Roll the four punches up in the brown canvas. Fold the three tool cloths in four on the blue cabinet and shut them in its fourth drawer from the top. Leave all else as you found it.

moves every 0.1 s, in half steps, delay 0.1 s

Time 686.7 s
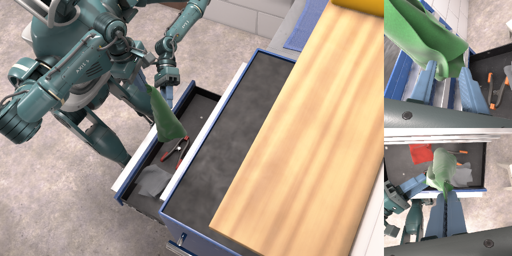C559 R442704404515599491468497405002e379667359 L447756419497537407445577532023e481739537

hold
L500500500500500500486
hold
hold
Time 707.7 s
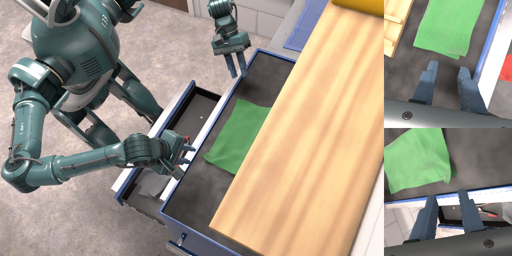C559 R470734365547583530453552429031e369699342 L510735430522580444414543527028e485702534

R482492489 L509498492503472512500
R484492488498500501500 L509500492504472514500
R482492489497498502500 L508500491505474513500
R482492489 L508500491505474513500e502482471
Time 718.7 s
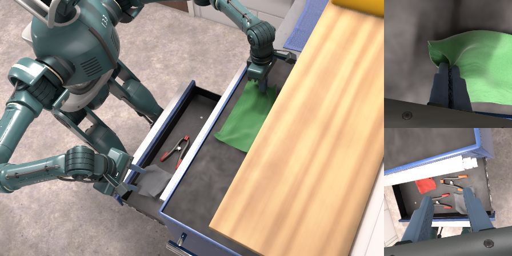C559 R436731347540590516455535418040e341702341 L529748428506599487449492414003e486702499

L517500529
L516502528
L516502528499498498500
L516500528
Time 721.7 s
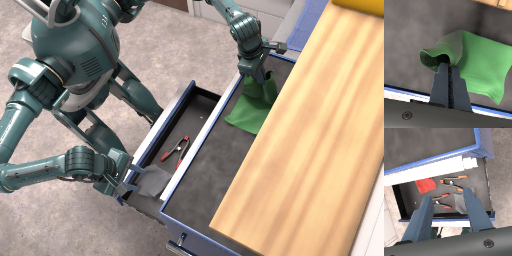C559 R436731347540590516455535418040e341702341 L525732421526597497450510414003e481691490

L482504469506500494500
L482508469506500494500
L483512471506500494500
L483514471506500494500
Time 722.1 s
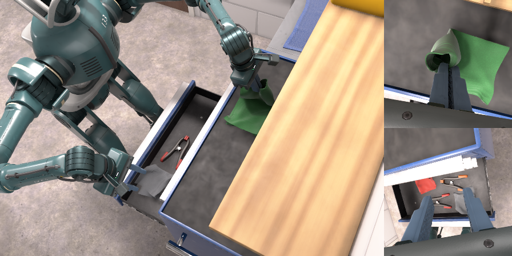C559 R436731347540590516455535418040e341702341 L521733414530595501451517415003e477691482

L484516472506500494500
L485518474508502493500
L486522476506502494500
L486524476506500494500
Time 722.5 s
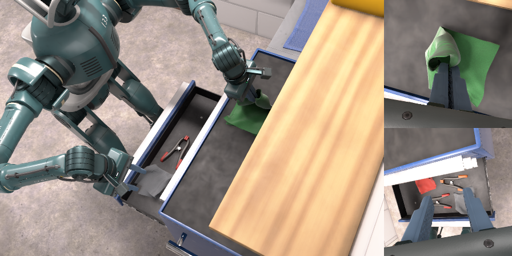C559 R436731347540590516455535418040e341702341 L517737408535594506451524416003e474693475

L487526478506500494500
L487528478507500496500
L488528479505500497500
L488528479504500495500
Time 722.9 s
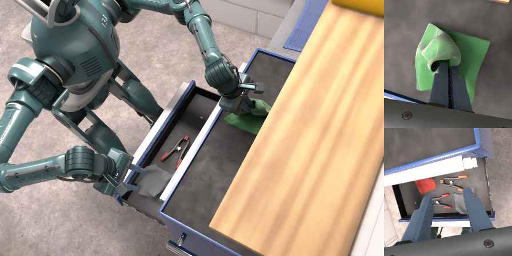C559 R436731347540590516455535418040e341702341 L514743403538592511452529417003e470697468

L490530483504500495500
L490532483505500497500
L492530486
L494524490502500499500
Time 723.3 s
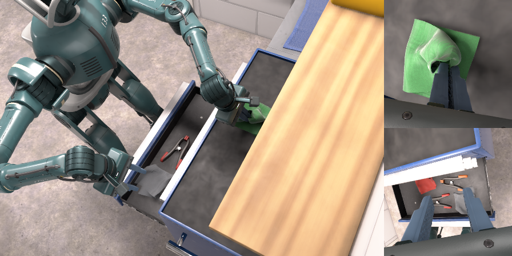C559 R436731347540590516455535418040e341702341 L512750399540591514453533418003e466701463

L499514494502500499500
L498506497
hold
hold
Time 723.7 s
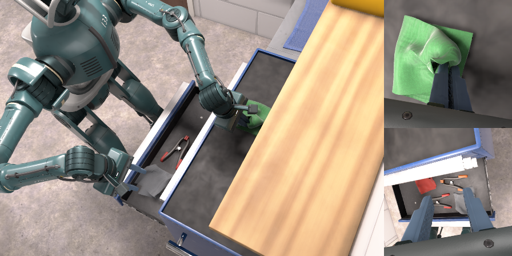C559 R436731347540590516455535418040e341702341 L511752398541590515453534419003e465702461

hold
hold
L501500497497500502515
L500500496495500503500
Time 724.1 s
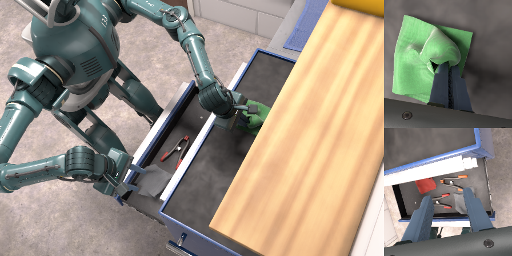C559 R436731347540590516455535418040e341702341 L511752397540591513453533418005e466702462

L498500497497500502500
L499500498498500501500
L501502502
L501502502498500504500
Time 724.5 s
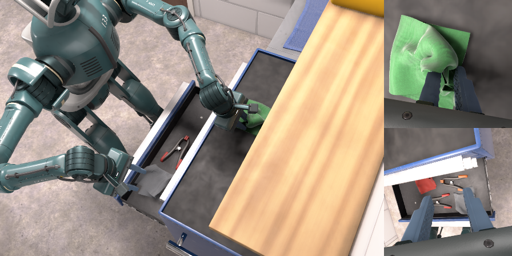C559 R436731347540590516455535418040e341702341 L511752397539591512452531418018e466702462

L499504498492500509500
L497506495486498513500
L495506491483498515500
L493504488483500515500e514496515
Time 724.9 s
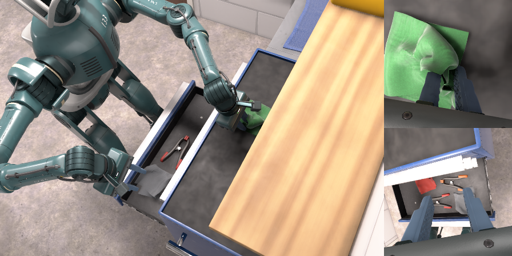C559 R436731347540590516455535418040e341702341 L510753396531595504451519415018e469703465

L491504484483500515500
L489502481482500513500
L491502480485500511500
L489502481491500508500
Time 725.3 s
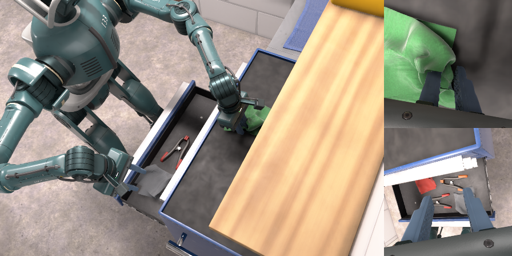C559 R436731347540590516455535418040e341702341 L508754392522597492450504414018e471703468

L488500479491500505500
L488498479491500505503
L487492482490500503500
L486486485490500503504
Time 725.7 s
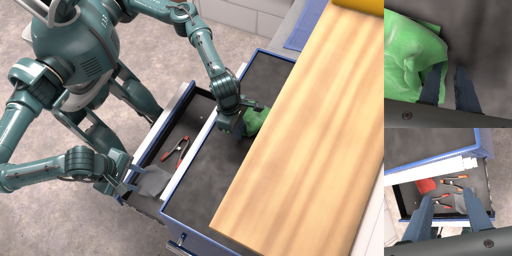C559 R436731347540590516455535418040e341702341 L505753387518597484450495414022e471704467

L489476490490500503500
L490468494490500503504
L495460503
L499458510499500503500
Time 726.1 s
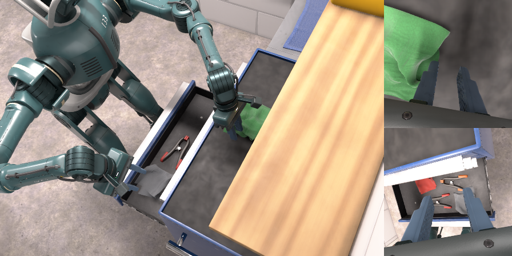C559 R436731347540590516455535418040e341702341 L504746387516596479450490414026e472701470

L501464513
L504474514501500502500
L502484508
hold
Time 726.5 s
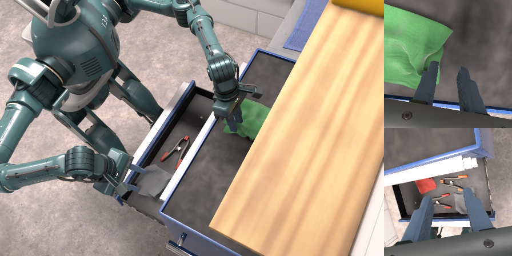C559 R436731348540590516455535418040e341702341 L504740389515597480450489414026e473698471

hold
hold
L499502503502506499500
L498504504505514497500
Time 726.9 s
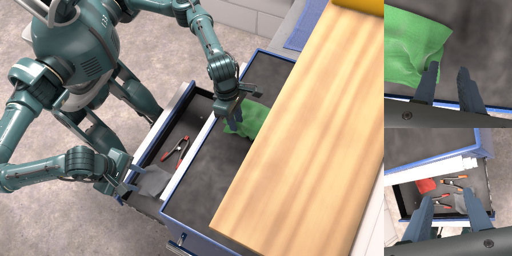C559 R436731347540590516455535418040e341702341 L504740389515597480448490415026e473698471

L497504506506522494500
L497504506506528494500
L497502506508530493500e501494506
L496502505508530493500
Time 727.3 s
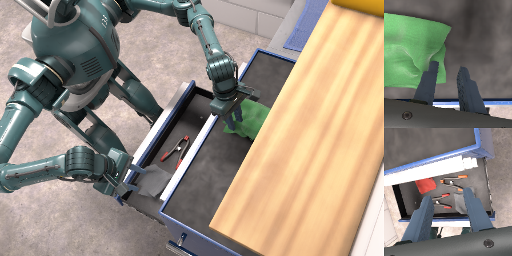C559 R436731347540590516455535418040e341702341 L503741391515597482432497426026e473698472

L494502506508530493500
L495504507508530493500
L497504506508530493500
L497504506508530493500
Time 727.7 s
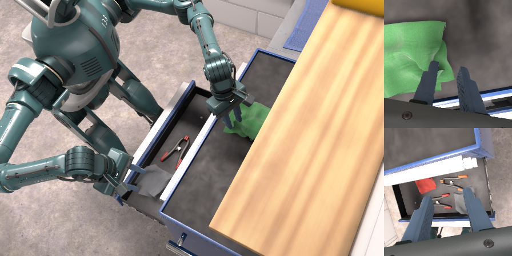C559 R436731347540590516455535418040e341702341 L502742392516597484417504444026e474698473

L497504506508530493500
L497502506506530494500
L494502506506530494500
L495504507508530493500e503494510
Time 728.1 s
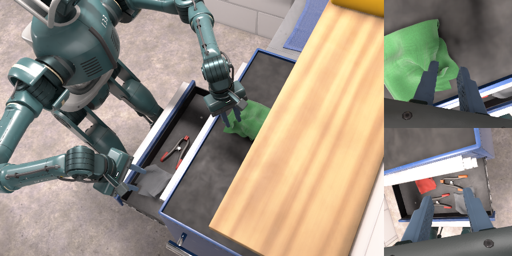C559 R436731347540590516455535418040e341702341 L501742393517597484407511466026e475698475

L497504506508530493500e502492508
L496502505508530493500
L496502505508530493500
L497504506508528493500
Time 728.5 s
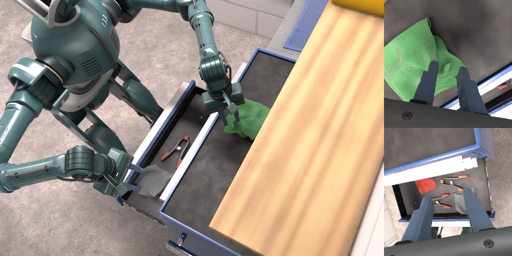C559 R436731347540590516455535418040e341702341 L500743395519597486402518492026e476697476

L497504506508530493500
L497504506508530493500
L496502505506530494500
L496502505506530494500
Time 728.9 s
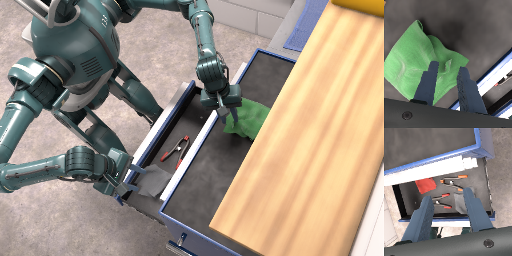C559 R436731347540590516455535418040e341702341 L499744396521597486403522513026e477697478

L497504506508530493500
L497504506508530493500
L495504507508530493500
L496502505508528493500e501494506
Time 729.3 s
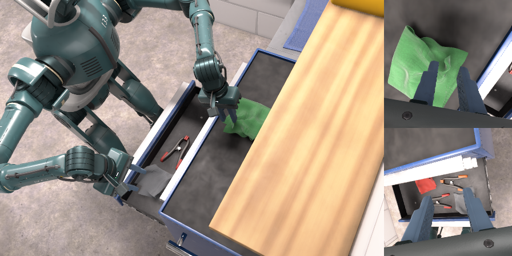C559 R436731347540590516455535418040e341702341 L498744397523597487411526536026e478697479

L498502504506522494500
L497500502502516496500
L499502503502508499500
hold
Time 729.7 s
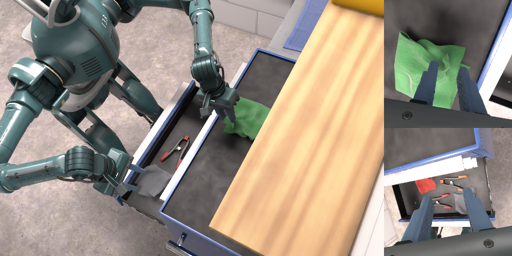C559 R436731347540590516455535418040e341702341 L498745398524596486417527548026e478697480

L500500500500500500500
hold
L500500500
L503506498501500502500
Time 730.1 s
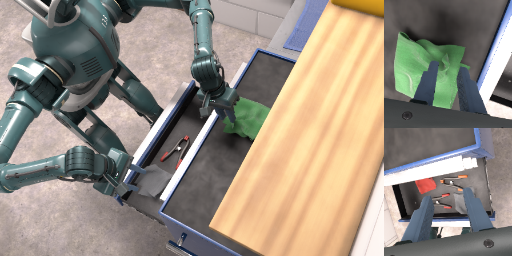C559 R436731347540590516455535418040e341702341 L498745398524596486417527548026e478697480

L507512496502500503500
L506520494503500505500
L506524494504500507500
L507524496504500507500
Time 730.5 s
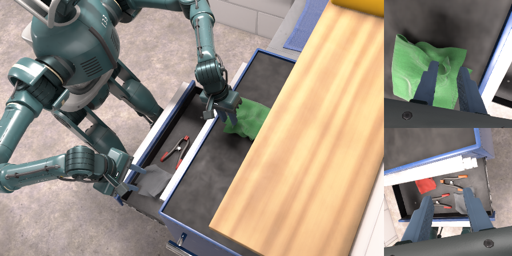C559 R436731347540590516455535418040e341702341 L499749397520597489416523549026e477699478

L505522497504500507500
L503520498504500507500
L502518499503500505500
L501514497502500503500
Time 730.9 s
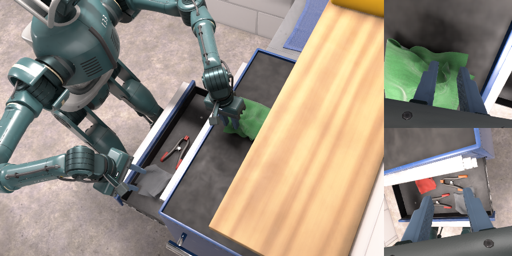C559 R436731347540590516455535418040e341702341 L500754397515599492415517550026e476702475

L499508498
L500504500501500502500
hold
hold
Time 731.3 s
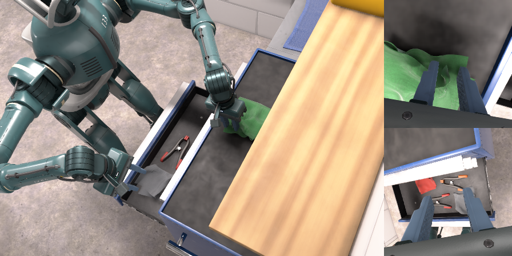C559 R436731347540590516455535418040e341702341 L500755397514599492415516550026e476703474

L500500500500500500492
hold
hold
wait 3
L500500500500500500492
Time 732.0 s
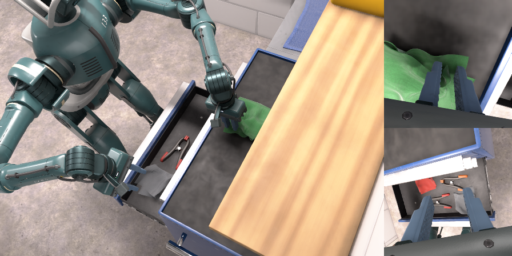C559 R436731347540590516455535418040e341702341 L500755397514599492415516550018e476703474

L500502500
L500502500500500500495
L500502500500500500495
hold
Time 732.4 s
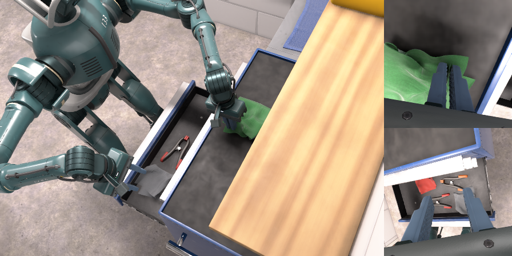C559 R436731347540590516455535418040e341702341 L500755397514599492415516550003e476703474

hold
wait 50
L498498501499500498500
L496496500499500494500
L494492501499498491500
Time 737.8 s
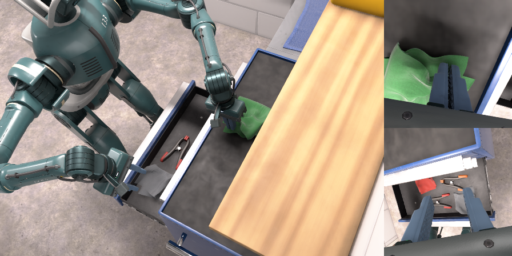C559 R436731347540590516455535418040e341702341 L500755397515599492415517550003e476703475

L491490501498498489500
L491492501497498488500
L491496501499498487500e501482509
L492498502499498487500
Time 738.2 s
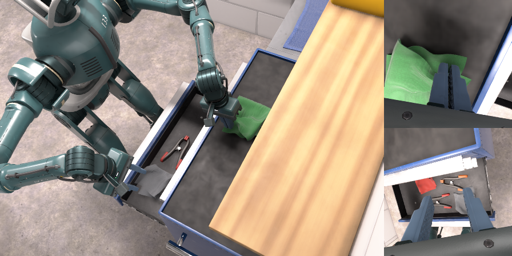C559 R436731347540590516455535418040e341702341 L498753397524597491416525548003e477700477

L491498501498498485500
L491498501497498483500
L489500502495500484500
L492500502496500489500
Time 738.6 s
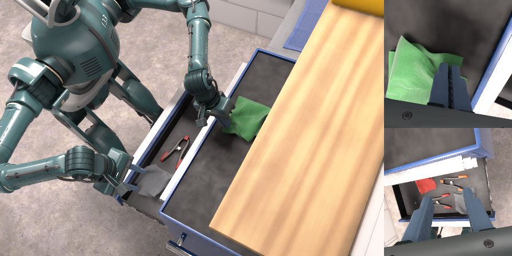C559 R436731347540590516455535418040e341702341 L496753397535593490419536547003e477698478

L496500500498498492500
L498500501
hold
hold
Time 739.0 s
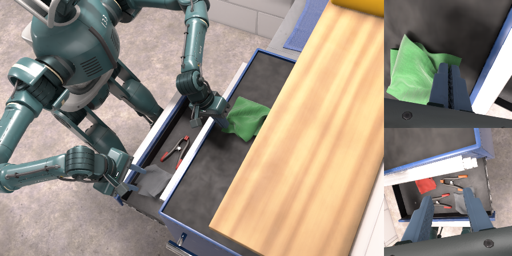C559 R436731347540590516455535418040e341702341 L495753397540591488421541545003e477697479

hold
L502502499500500500509
L502502496502500499517
L502500496
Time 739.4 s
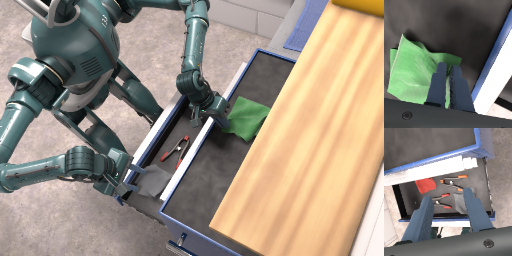C559 R436731347540590516455535418040e341702341 L495753397540591489421541546016e477697478

L500498496500500500508
L494496494
L491496492
L487492486
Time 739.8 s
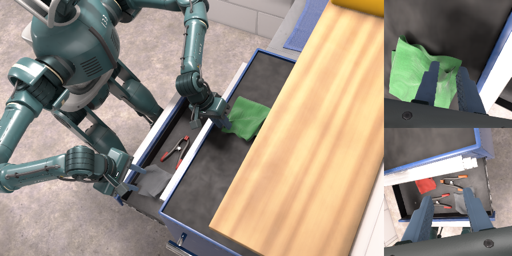C559 R436731347540590516455535418040e341702341 L494752396540591489421541546024e476697477

L486486485500500500504
L489478490
L492472498498500501500
L500466507495494507500
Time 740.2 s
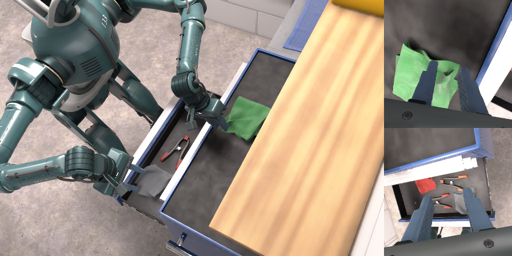C559 R436731347540590516455535418040e341702341 L492748394540591488421541545028e475695475

L506464515493490516500
L507476512494492513500
L503492505498496504503
L500500500500500500500
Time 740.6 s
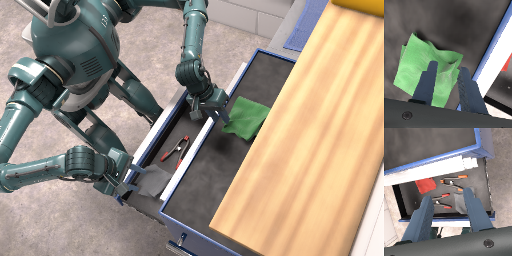C559 R436731348540590516455535418040e341702341 L493743396534593487415536539031e476694478

hold
hold
hold
L505500501498494501500
L509498504496486505500
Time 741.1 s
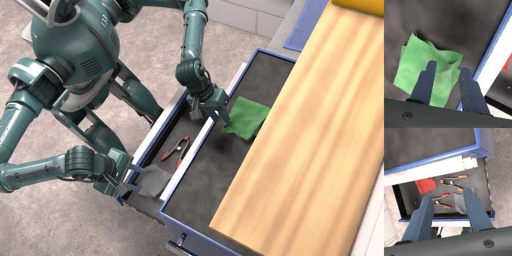C559 R436731347540590516455535418040e341702341 L494743396533593487414536536031e476694478

L517496509493478508500
L522496510492472509500e502496508
L525496511492470509500
L525496511492470509500
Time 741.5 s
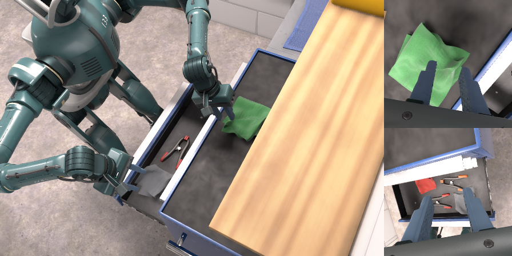C559 R436731347540590516455535418040e341702341 L498742398530595488407532518031e477694480

L522498510492470509500
L523498512492470509500
L525498511492470509500
L525500511492468509500
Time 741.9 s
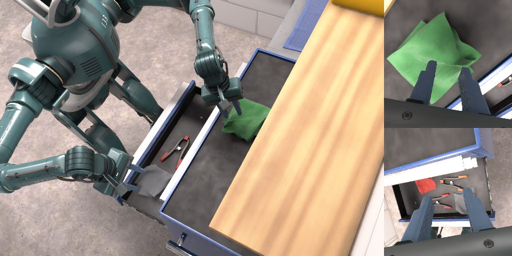C559 R436731347540590516455535418040e341702341 L503741400525596488403525494031e478695481

L525500511492468509500
L523500512493470508503
L523500512493470508500
L524500509492470509500
